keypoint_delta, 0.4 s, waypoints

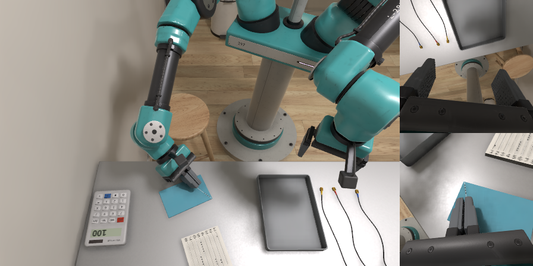R -10 685 283, 65 57 -50, -61 0 -79, 1. L 290 519 277, 0 100 0, -90 0 44, 94. Camera 712, 1 84 55, 100 -1 0

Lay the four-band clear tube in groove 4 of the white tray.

R544482430459500450441499456 L500500500
